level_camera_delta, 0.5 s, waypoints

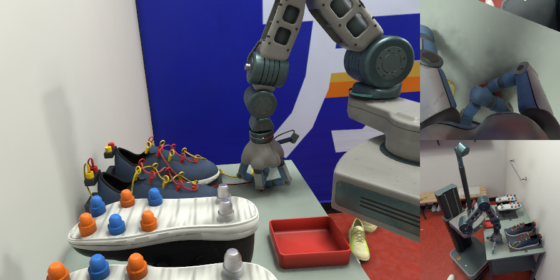R 120 444 783, 5 99 11, -41 12 -90, 83, tips 0 -126 136, 7 0 129, 0 -23 98, -8 0 129. Base. Camera 433, -2 34 94, 100 7 0

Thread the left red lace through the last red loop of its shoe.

R498487499499516499501t500500500i495500499m500500500r507500495 B500500500
